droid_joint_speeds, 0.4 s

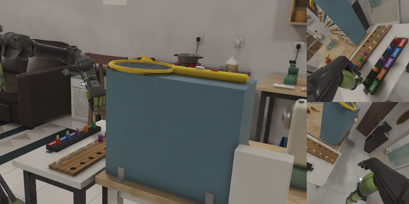R joints 89 36 -62 113 -117 104 -114, 482 -123 288, 0 0 -100, 100 0 0, 96, tips 15 -12 123, 21 106 124, 4 106 125, -13 107 122, -28 104 102. L joints 38 75 -43 114 63 -55 25, 470 331 96, 3 -2 -100, -97 24 -4, 0, tips 15 -37 124, 16 -55 126, 6 -44 67, -10 -42 59, -21 -41 54. Torso joints 341. Base. Camera 1472 -646 538, -55 79 -27, 81 58 4

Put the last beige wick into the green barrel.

[0.00, 0.00, 0.00, 0.00, 0.00, 0.00, 0.00, 0.00, 0.000, 0.000, 0.000, 0.000, 0.000, 0.000, 0.000, 0.000, 0.000, 0.000, 0.000, 0.000, 0.000, 0.000, 0.000, -0.03, -0.01, -0.01, -0.02, -0.03, 0.04, 0.01, 1.00, 0.000, 0.000, 0.000, 0.000, 0.000, 0.000, 0.000, 0.000, 0.000, 0.000, 0.000, 0.000, 0.000, 0.000, 0.000, 0.000, 0.000, 0.000, 0.000]
